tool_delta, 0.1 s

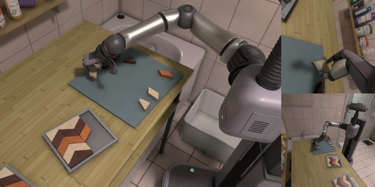R -139 753 783, 2 95 31, -100 3 -2, 15, tips 13 19 104, 12 56 105, 6 37 57, -9 34 51. Base. Camera 1618, 6 75 66, 100 -8 0

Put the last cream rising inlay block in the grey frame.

R534496487492499461485t501513497i501488497m500500498r500501498
